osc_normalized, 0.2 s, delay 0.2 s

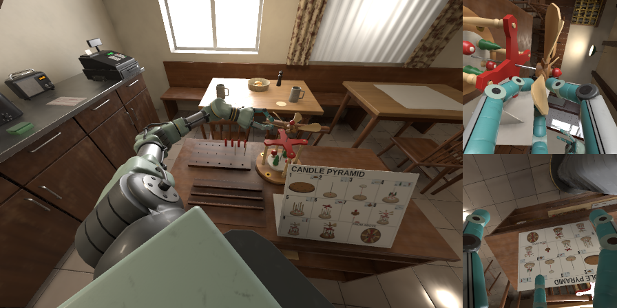R 403 -204 391, 0 0 -100, 0 100 0, 142, tips 0 -82 147, 71 41 147, -71 41 147. L 598 380 280, 69 -67 -28, 57 26 78, 19, tips 0 18 146, 15 -9 146, -15 -9 146. Base. Head 48 44. Camera 81 62 668, 48 53 -70, 74 -67 0

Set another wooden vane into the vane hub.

[0.000, 0.000, 0.000, 0.000, 0.000, 0.000, -1.00, 0.000, 0.000, 0.000, 0.000, 0.000, 0.000, 0.000, 0.000, 0.000, 0.086, 0.037, 0.005, 0.139, 0.001, -0.076, 0.73, 0.000, 0.000, 0.000, 0.000, 0.000, 0.000, 0.000, 0.000, 0.000, 0.000, 0.000, 0.000, 0.000, 0.000]
